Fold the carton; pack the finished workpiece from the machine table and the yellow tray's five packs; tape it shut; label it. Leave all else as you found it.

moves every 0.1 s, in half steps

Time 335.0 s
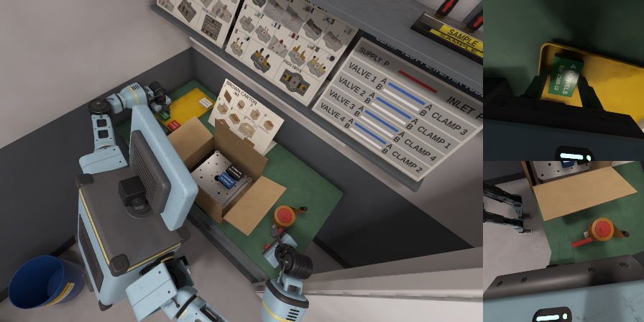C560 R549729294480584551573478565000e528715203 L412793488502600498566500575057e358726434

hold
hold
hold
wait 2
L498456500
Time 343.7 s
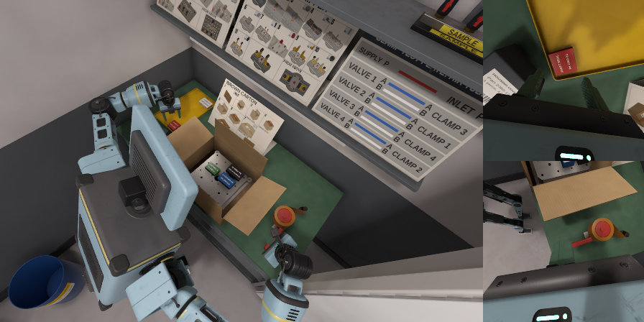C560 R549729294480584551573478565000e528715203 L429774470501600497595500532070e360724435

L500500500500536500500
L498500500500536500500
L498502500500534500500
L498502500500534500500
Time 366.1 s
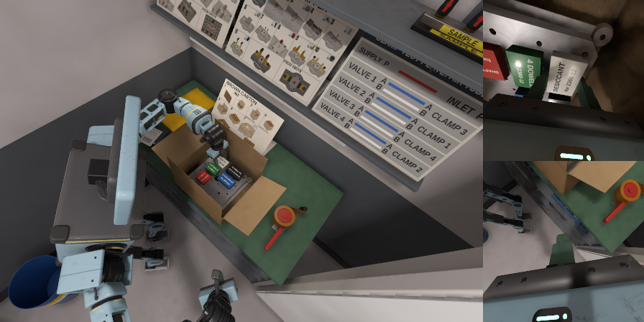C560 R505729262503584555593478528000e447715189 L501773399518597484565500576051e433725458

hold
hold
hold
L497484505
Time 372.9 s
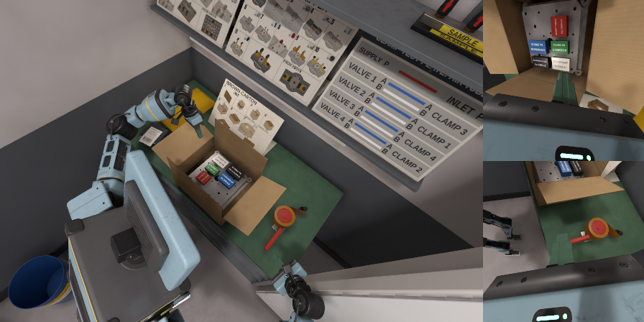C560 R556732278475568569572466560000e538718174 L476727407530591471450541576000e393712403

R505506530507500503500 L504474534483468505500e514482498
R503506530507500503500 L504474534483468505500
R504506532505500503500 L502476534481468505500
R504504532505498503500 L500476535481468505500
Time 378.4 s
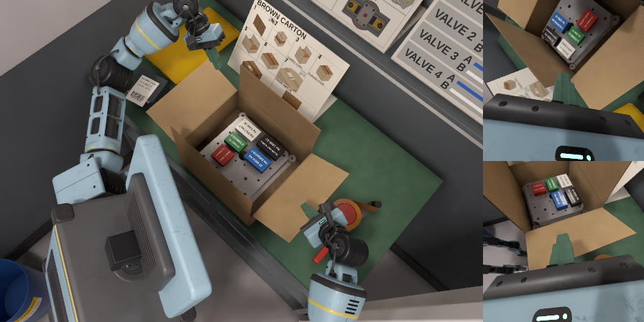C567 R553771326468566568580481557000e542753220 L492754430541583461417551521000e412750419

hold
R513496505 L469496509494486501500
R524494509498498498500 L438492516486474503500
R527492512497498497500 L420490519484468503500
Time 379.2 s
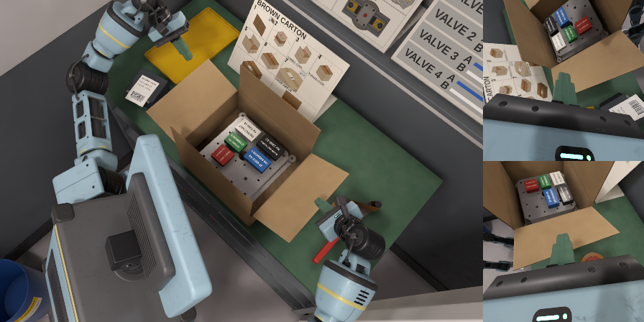C567 R564770329468569565578480559000e541751230 L467751436552578464414548480000e392755418

R531500499 L432502519482470504500
R530506498498500498500 L441508521482470504500
R527510494498498500500 L451516519482470504500
R527514490498498502500 L461528519480470504500
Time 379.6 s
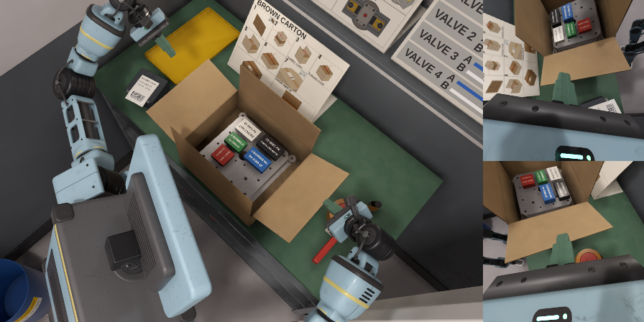C567 R570771328467570564578481560000e540750236 L456753440557575466420542458000e382759415

R522518487498498502500 L472538520480470504500
R519520484498498502500 L484548522480472502500
R517522482497498505500 L494558520480472502500
R514524481499498506500 L504568520480472504500e475516489
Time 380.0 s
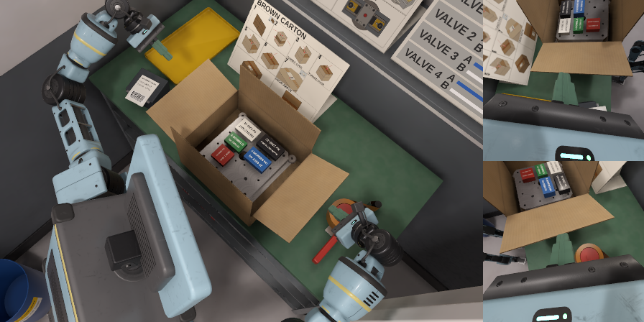C567 R574775325464569562577485562000e540752238 L452765445563571468432530433000e373762411

R512524481499498506500 L513576522480472504500e482514492
R512524479499498506500 L523582522478472503500e487510495
R508518482499498504500 L525580521480474502500e491504496
R504516489 L515552513488484503500e494504501
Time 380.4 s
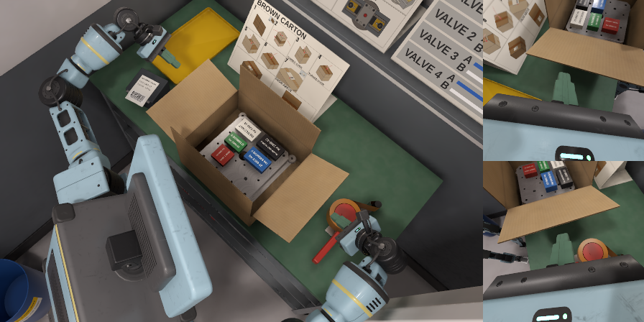C567 R576780321460568561577488563000e540755238 L457782449567568470446517418000e370764409

R501506496500498502500 L503520505
hold
R500500500500500500500
R500500500
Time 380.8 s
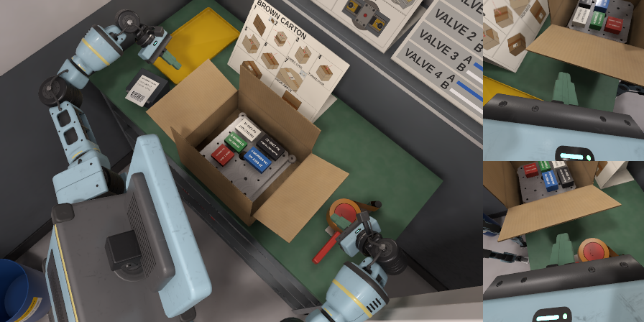C567 R576780320460568561576488563000e540755238 L457783450567568470447517417000e370765409

hold
L502498498
hold
L502498500
hold
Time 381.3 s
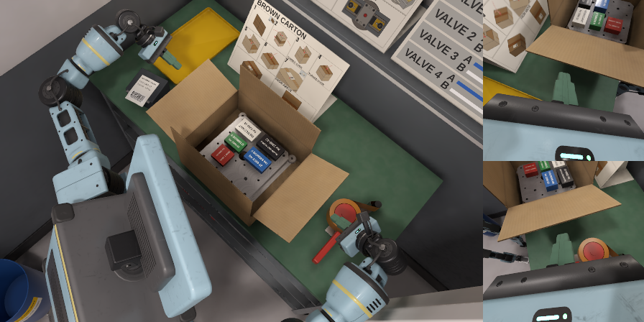C567 R576781320460568561576488563000e540755238 L457782449567568470447517417000e370765409

hold
hold
R495536505503502503500 L510532506497502495500
R488568511508504507500 L521560510492504492500
R480572521508504508500 L531560499492504492500
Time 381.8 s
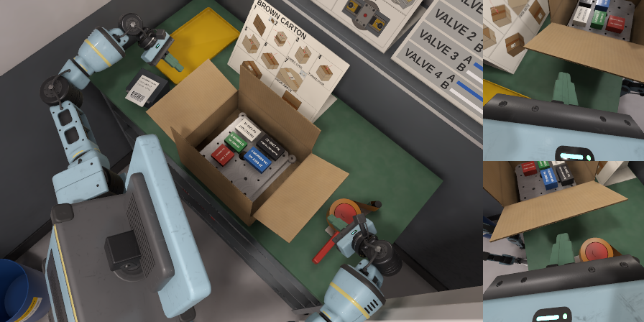C567 R575788321459565564578488562000e541761235 L459789450569565467446516417000e372765410

R470546531506502507500 L537540484494502493500
R461520535503500503500 L541514471499502494500
R457494538 L543490462502504498500
R461468537497500497500 L541464462508506500500
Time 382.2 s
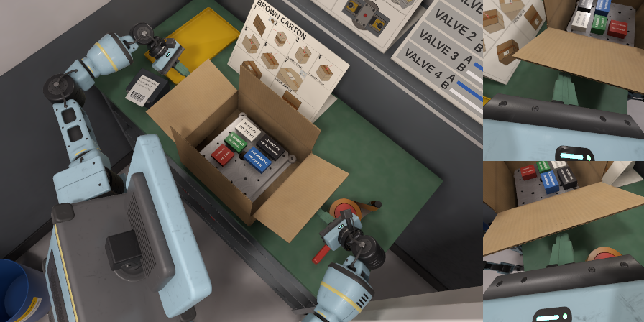C567 R567793329458562566578489561000e541765234 L468793445571561464445517418000e373764411

R463450537494500493500 L537448465516508501500
R463440537492500492500 L536438466522514499500
R461442537490500492500 L536438466525518501500
R459452540490500492500 L536448466527520500500
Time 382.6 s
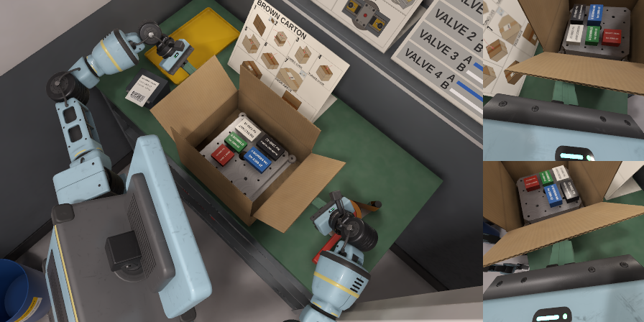C567 R560781336461568562578488561000e540757238 L476780437567567468437528428000e377763413

R460460541492500492500 L537456465529520500500
R461468537492500492500 L537464463529522500500
R461476535492500492500 L541470460529524500500
R461486537492500492500 L541480460528526498500
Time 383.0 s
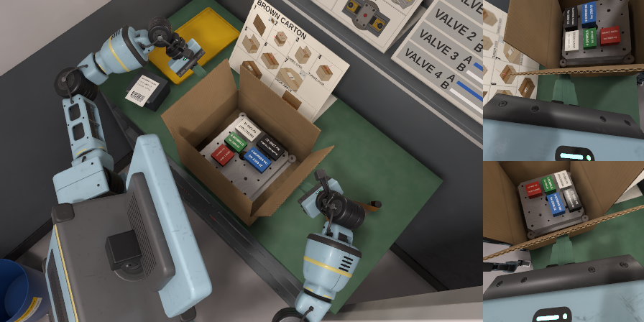C567 R552775343465574558577487562000e537749245 L483773430563573472428540444000e384760415

R461492539492500492500 L541488460528526498500
R461500539492500492500 L539494461529526500500
R463506537492500492500 L539500461527526500500
R464514534492500492500 L539508463525526503500
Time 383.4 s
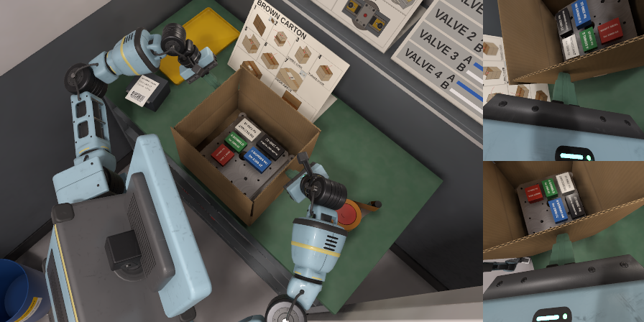C567 R543774353471580553576486563000e534745253 L492771421557579477419551472000e391758418

R466518534492500490500 L539514463527526502500e538488506
R470524531490500490500e488492519 L536520466527526502500e534484505
R471528529490500492500 L534524466526526505500
R475532526492500493500 L530526469526526507500
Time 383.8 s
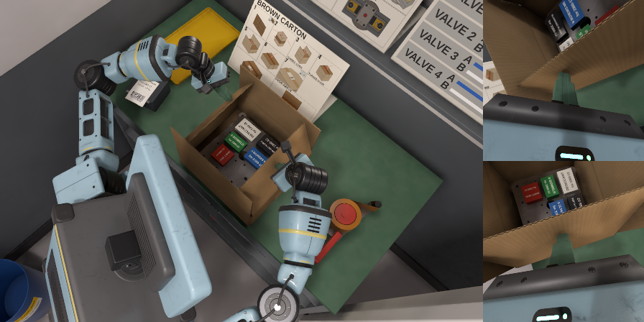C567 R537778358476584548575485564000e530744260 L499775414552583482415552495000e399756419

R478526523494500493500 L529528471524526507500
R483532518 L525532476524528507500
R485534516 L522534479524528507500
R488536513 L519536482524526509500
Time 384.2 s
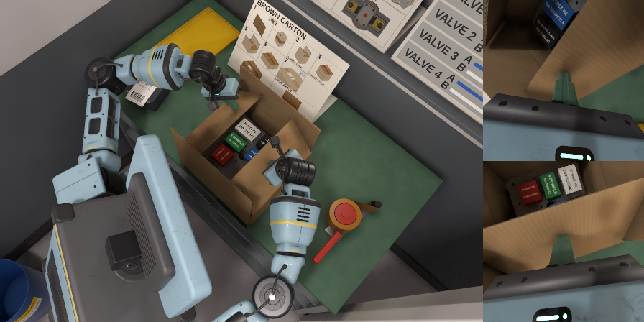C567 R532785363479587545575485565000e528745264 L506782408544589490415545526000e407754420

R488536511 L519538482525526511500
R492538508 L515540484523528511500
R495536507 L512540487521526512500
R499534504 L510540490521526514500
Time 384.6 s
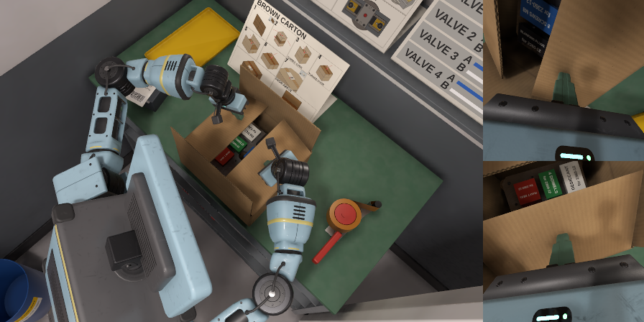C567 R530792366479587545575485565000e528749265 L509790405536593498419532549000e415754420

R500536500 L508540492524526515500
R504538499 L507542492524526517500
R505536497498500498500 L507540492522524516540
R505524497 L512524489513514512540
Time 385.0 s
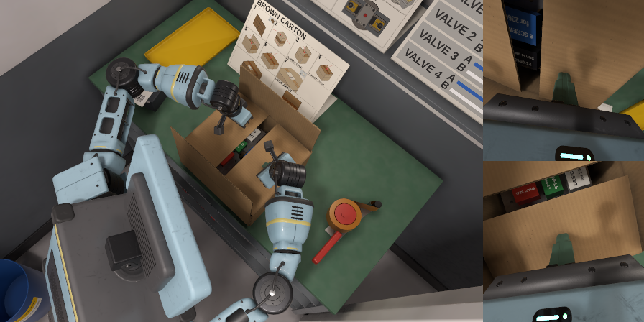C567 R529797366479586545575485565000e528752265 L510797403527596508427515566000e422754419

L517510484505504505540
L519502484500498502540
L519502484500498502540
L519502484500498502540
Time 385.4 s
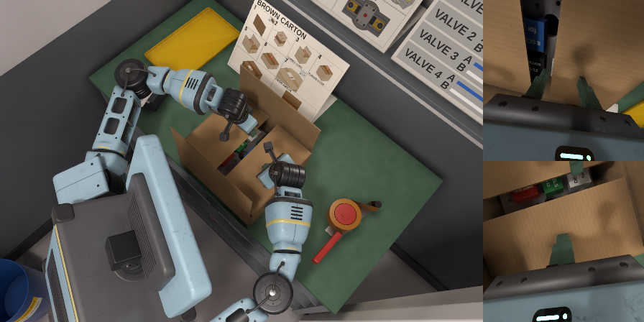C567 R529799366479587545575484565000e528752265 L515799399523597511429509570061e429753418

L519502484500498500540
L521502483500500500535
L521502483500500502500
L521502483e527488490
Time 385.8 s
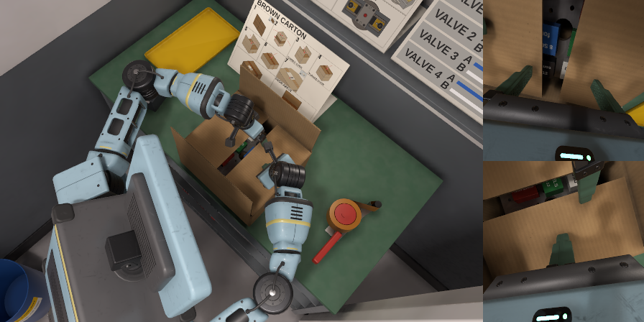C567 R529799366479587545575484565000e528752265 L518799395522597512429507570110e435752416

L521502483500498500500e525488491
L516500488e513496495
hold
hold
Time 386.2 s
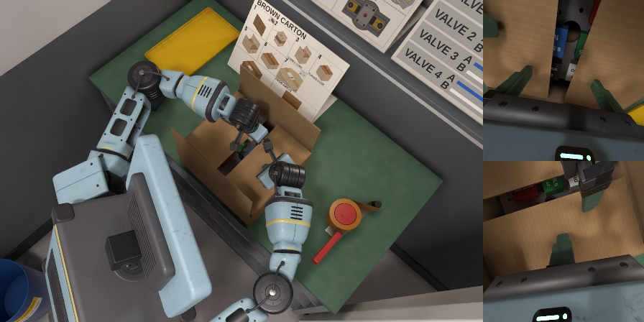C567 R529799366479587545575485565000e528752265 L521799393521597514429505570110e438751415

L502500500
hold
R511490477502500502500
R523468444506500507500
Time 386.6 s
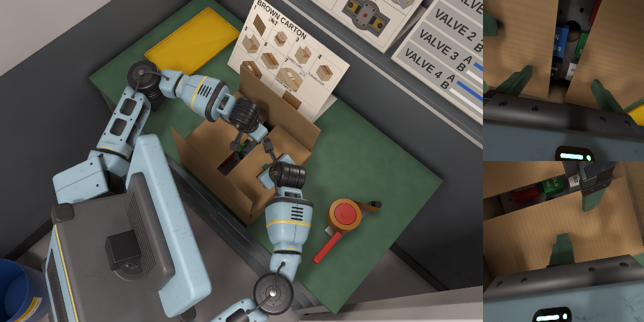C567 R530798365479587545575484565000e529752263 L521799393521597513429506570110e438751415

R529450418508500510500
R526444412509500512500
R512446414509500514500
R502448414508502517500
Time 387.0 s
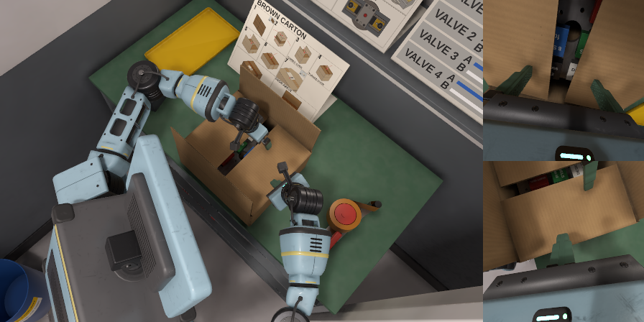C567 R534789349473582550576486564000e538750243 L521798393521597513429506570110e438751415

R491448412506502519500
R483448412505500521500
R471452414505500521500
R459458417504500520500
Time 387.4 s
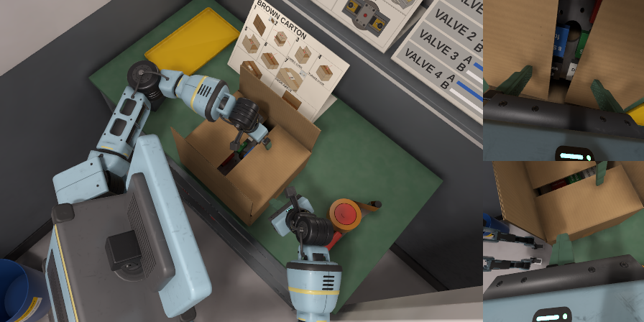C567 R530777328462574555579495562000e541749223 L521798393522597513429506570110e438751415

R449468427505496515500
R440478441505494513500
R437488465504494509500
R436494489503494505500
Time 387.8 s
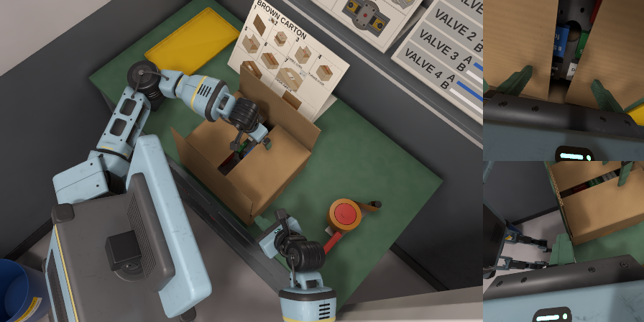C567 R518772316454568557577500564000e541751210 L521798393522597513429506570110e438751415

R441498513
R448500532
R458502544
R472502549500502500500
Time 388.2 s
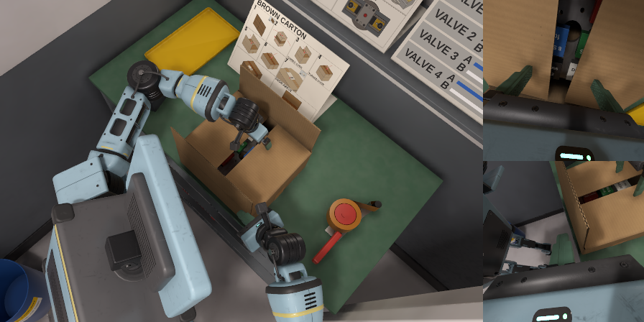C567 R507772321452568556576500565000e541749215 L521798393522597513429506570110e438751415

R495502552500504500500
R518502553498508498500
R536504554498510498500
R547506555497512497500
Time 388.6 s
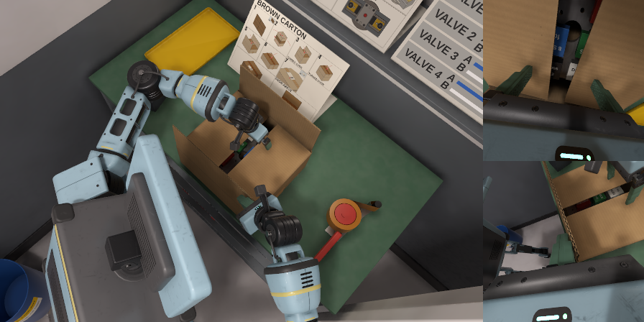C567 R509772333455569557579500561000e541747226 L521798392522597513429506570110e438751415

R555516556495514495500
R557526555495516495500
R554536552495518495500
R551548548492520493500
